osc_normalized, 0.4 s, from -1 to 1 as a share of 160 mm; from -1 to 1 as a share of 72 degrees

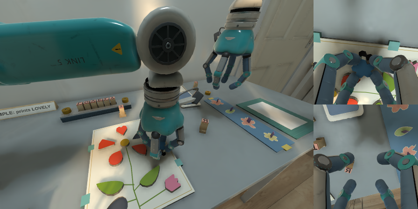R 437 -253 134, 1 0 -100, -81 -59 0, 47, tips 0 -30 124, 30 0 123, 0 30 124, -30 0 123. L 331 -56 32, 0 -1 -100, -46 -89 1, 25, tips 0 16 123, 19 0 122, 0 -23 123, -18 0 123. Base. Head -10 33. Camera 164 -16 259, 82 -15 -55, -18 -98 0

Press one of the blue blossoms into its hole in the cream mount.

[0.000, 0.000, 0.000, 0.000, 0.000, 0.000, 0.26, 0.000, 0.000, 0.000, 0.000, 0.000, 0.000, 0.000, 0.000, 0.000, 0.000, 0.000, 0.000, 0.005, -0.003, -0.061, 0.000, 0.001, 0.012, 0.83, 0.000, 0.000, 0.000, 0.000, 0.000, 0.000, -0.006, 0.001, -0.001, 0.000, 0.000, 0.000, 0.000, 0.000, 0.000, 0.000, 0.000]
